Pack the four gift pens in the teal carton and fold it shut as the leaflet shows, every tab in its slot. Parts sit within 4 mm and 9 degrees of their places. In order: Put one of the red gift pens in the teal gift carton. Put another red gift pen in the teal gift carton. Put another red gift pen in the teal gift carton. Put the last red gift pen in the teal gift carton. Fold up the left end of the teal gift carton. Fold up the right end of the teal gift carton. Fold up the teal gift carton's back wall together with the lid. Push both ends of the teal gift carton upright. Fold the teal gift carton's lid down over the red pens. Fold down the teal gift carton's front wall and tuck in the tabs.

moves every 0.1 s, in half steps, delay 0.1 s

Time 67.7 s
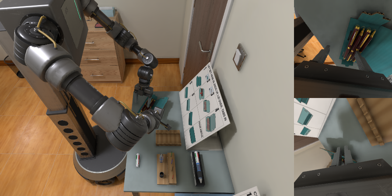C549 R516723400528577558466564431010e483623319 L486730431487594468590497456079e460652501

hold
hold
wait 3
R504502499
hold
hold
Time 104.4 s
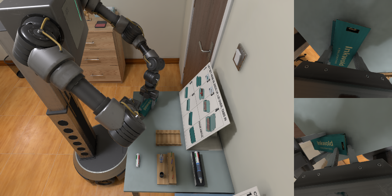C549 R481728413524587544458550425028e480634328 L494732429485597479587503451063e475637489

hold
R500506500
R500510500
R500512500
R500512500
R500512500
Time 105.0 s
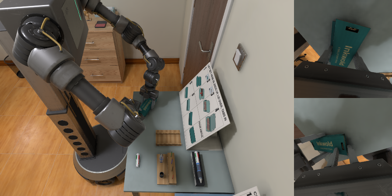C549 R481729413524586544458550425029e480635328 L494732429485597479587503451063e475637489

R499514501
R500514500
R500514500 L501498499500500500516
hold
hold
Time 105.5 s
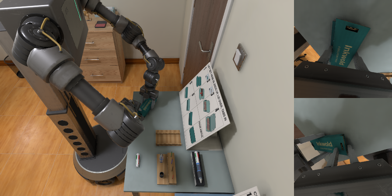C549 R481730413525586545458551425029e479635328 L494732429485597479587503451062e475637489

hold
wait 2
L501502501
hold
L503502503
hold
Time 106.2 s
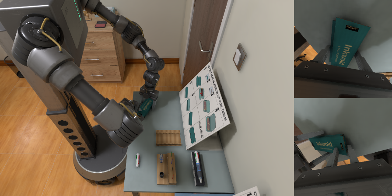C549 R481730413525586545458552425030e479635328 L494732429485597479587503451078e475637489

hold
hold
R500506500 L501480501
R500500500 L501458501
R500496500 L505438511
R499490499 L507430524
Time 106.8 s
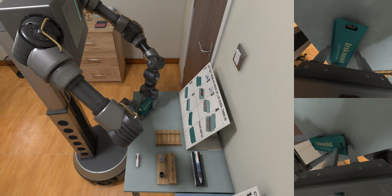C549 R481730414525586544458551425029e479635328 L494729429485597479587502451078e476636492

R493486490 L513428543e526462559
R489480480 L517432553e523462561
R485462473 L516450548e516468548
R484440471 L511466534e512474533
R484426471 L504482518e511478517
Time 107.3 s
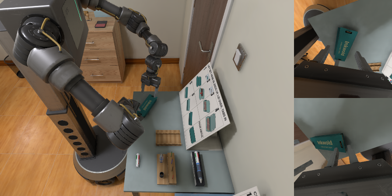C549 R479725410525587544458550424028e479632324 L497712439486597479587502451078e481628505

R484424471 L503490509e510482507
R488438479
R490458487
R496478493
R497490497
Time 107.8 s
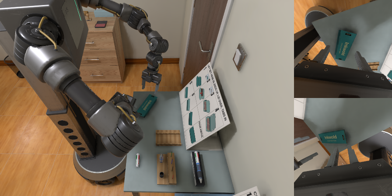C549 R476709404525587544458550425028e480623315 L498710441485597479587503451078e483624507

hold
hold
hold
R500500500
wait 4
L499498499
hold
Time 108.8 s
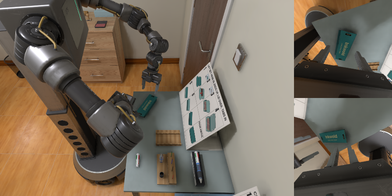C549 R476708404524587544458550424028e480622314 L498710441485597479587503451078e483625507

hold
hold
hold
hold
hold
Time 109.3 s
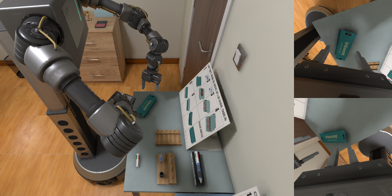C549 R476708404524587544458550424028e480622314 L498710441485597479587503451078e483624507

hold
hold
hold
hold
hold
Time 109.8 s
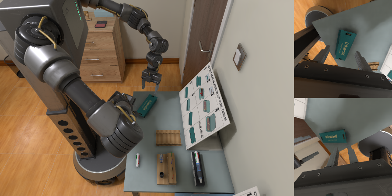C549 R476708404524587544458550424028e480622314 L498710441485597479587503451078e483624507

done
